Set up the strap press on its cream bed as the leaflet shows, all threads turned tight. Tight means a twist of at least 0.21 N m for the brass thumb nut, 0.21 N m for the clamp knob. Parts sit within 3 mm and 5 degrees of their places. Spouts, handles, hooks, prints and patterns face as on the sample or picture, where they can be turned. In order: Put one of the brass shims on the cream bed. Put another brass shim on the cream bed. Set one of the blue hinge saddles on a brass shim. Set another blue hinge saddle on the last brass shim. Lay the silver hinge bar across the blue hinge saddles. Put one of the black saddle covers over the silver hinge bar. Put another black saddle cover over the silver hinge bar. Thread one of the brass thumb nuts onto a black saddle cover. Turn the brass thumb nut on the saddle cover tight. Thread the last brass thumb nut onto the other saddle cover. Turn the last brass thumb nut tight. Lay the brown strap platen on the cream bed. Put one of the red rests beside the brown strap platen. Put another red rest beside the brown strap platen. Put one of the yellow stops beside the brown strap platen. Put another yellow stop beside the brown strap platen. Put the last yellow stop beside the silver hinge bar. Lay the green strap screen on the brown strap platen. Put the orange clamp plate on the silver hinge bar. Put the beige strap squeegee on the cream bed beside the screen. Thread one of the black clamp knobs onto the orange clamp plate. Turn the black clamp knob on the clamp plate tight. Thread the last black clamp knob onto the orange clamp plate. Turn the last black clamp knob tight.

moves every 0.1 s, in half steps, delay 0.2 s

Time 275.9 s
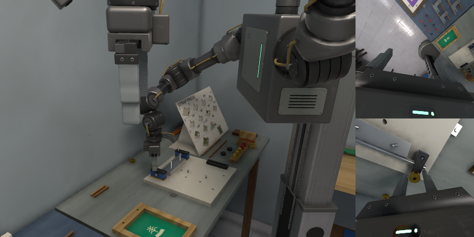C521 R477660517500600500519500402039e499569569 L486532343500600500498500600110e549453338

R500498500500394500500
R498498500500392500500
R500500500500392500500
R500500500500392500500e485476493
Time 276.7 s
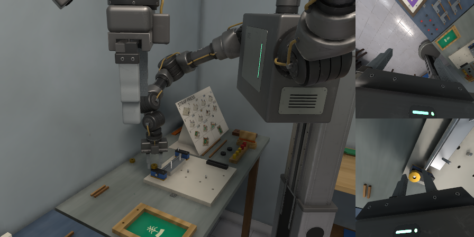C521 R476660517500600500597500526039e493560568 L486532343500600500498500600110e549453338

R500500500500392500500e482474487
R500500498500392500500
R500498500500392500500
R502498500500394500500
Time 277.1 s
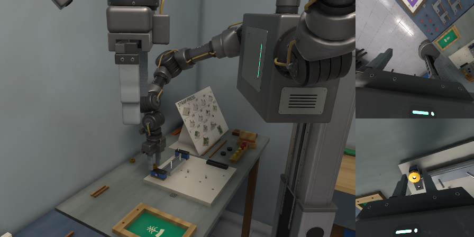C521 R476660518500600500548500588039e490555566 L486532343500600500498500600110e549453338

R500500500500394500500
R500500500500392500500e485474483
R500498502500392500500e491484490
R500498500500392500500
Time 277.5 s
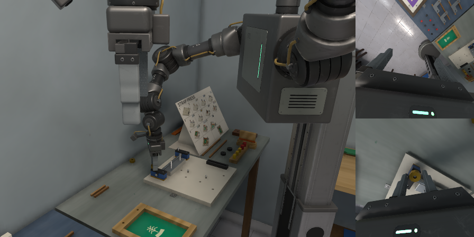C521 R477660517500600500469500595039e487550563 L486532343500600500498500600110e549453338

R500500500500392500500e500498502
R500500500500394500500
R502500502500404500500e503504505
R500498500500420500500
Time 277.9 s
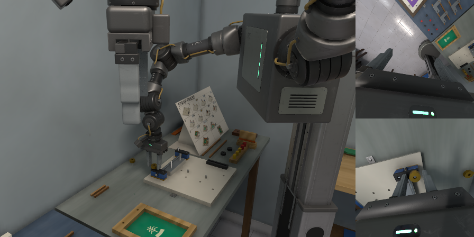C521 R476659517500600500409500542039e486547561 L486532343500600500498500600110e549453338

R500500502500452500500
R500500500500484500500
hold
hold
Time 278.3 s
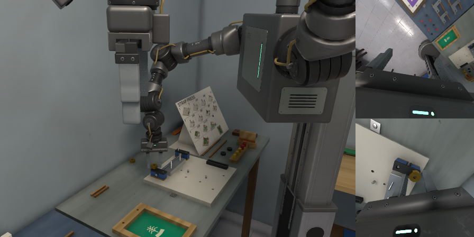C521 R476660518500600500401500486039e485547561 L486532343500600500498500600110e549453338

R500500500500500500461
hold
hold
hold
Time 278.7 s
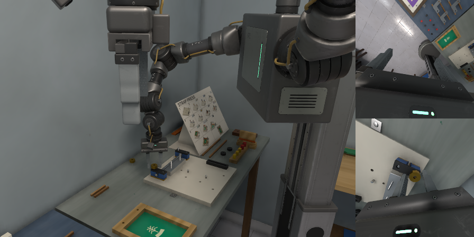C521 R476660518500600500401500485037e485547561 L486532343500600500498500600110e549453338

R502500500500506500500
R502500500500534500500
R502500500500566500500
R502500500500590500500
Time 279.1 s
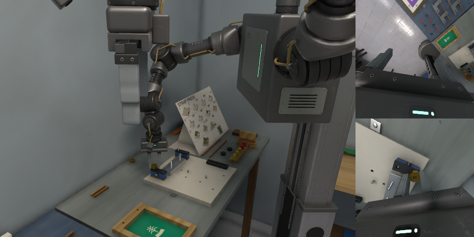C521 R476660518500600500401500490026e485547561 L486532343500600500498500600110e549453338

R500500500500602500500
R500500500500606500500
R500500500500608500500
R500500500500608500500
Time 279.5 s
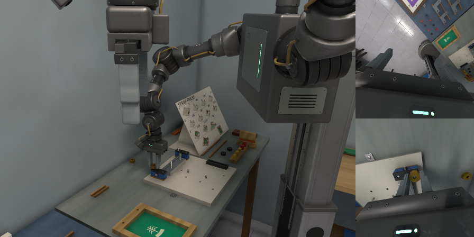C521 R476660518500600500417500555026e488551564 L486532343500600500498500600110e549453338

R500500500500610500500
R500500500500608500500e513518510
R500500500500608500500
R500500500500608500500
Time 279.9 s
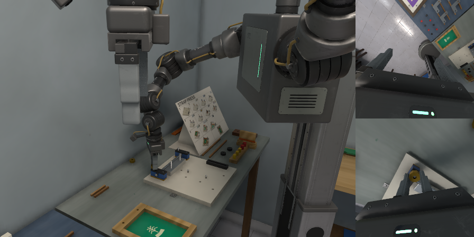C521 R476660518500600500483500599026e492557567 L486532343500600500498500600110e549453338

R500500500500608500500
R500500500500608500500
R500500500500608500500e512516504
R500500500500608500500
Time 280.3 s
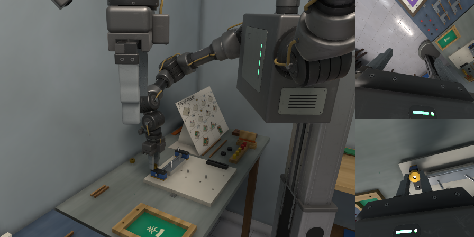C521 R476660518500600500560500580026e494562568 L486532343500600500498500600110e549453338

R500500500500608500500
R500500500500608500500
R502500500500608500500
R502500500500608500500e504506501
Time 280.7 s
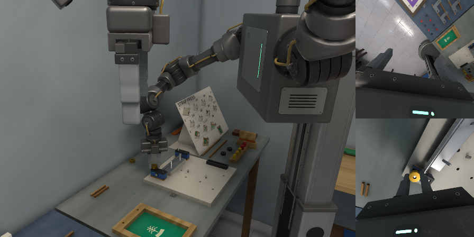C521 R476660518500600500599500511026e497566569 L486532343500600500498500600110e549453338

R502500500500606500500e498498500
R502500500500606500500e496496499
R502500500500610500500e498500500
R502500500500608500500
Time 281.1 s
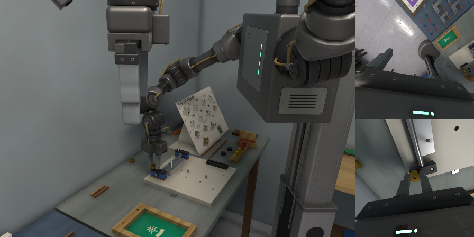C521 R476660518500600500576500435026e499568569 L486532343500600500498500600110e549453338

R502500500500606500500e500500498
R502500500500596500500
R502500500500582500513
R502500500500548500500
